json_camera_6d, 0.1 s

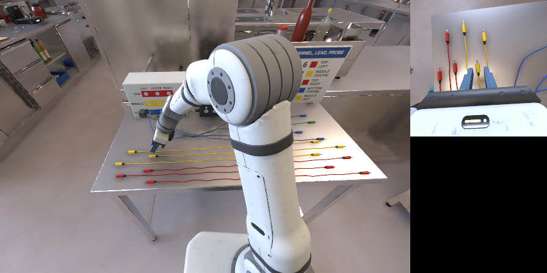R -213 42 691, -51 61 60, -3 -71 70, 24. Base. Head 3 46. Camera 591, 0 -70 -72
{"arm": {"position": [-0.213, 0.042, 0.691], "rotation": [-0.860, -0.335, -0.384, -0.034, -0.714, 0.699], "gripper": 0.024}, "base": [0.000, 0.000, 0.000], "head": [0.054, 0.798]}

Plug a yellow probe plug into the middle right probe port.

{"arm": {"position": [-0.218, 0.052, 0.698], "rotation": [-0.858, -0.308, -0.410, -0.078, -0.713, 0.697], "gripper": 0.024}, "base": [0.000, 0.000, 0.000], "head": [0.053, 0.798]}
